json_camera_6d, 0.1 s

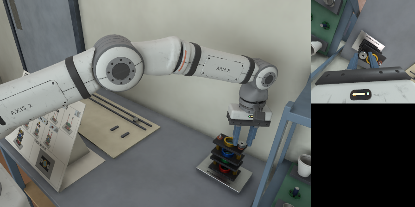R 267 117 721, -1 87 50, -100 -4 6, 31. Base. Camera 629, 0 -86 -51
{"arm": {"position": [0.267, 0.117, 0.721], "rotation": [-0.070, 0.496, -0.866, -0.998, -0.042, 0.057], "gripper": 0.031}, "base": [0.000, 0.000, 0.000]}

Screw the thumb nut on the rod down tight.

{"arm": {"position": [0.267, 0.117, 0.722], "rotation": [0.382, 0.462, -0.800, -0.924, 0.187, -0.333], "gripper": 0.031}, "base": [0.000, 0.000, 0.000]}
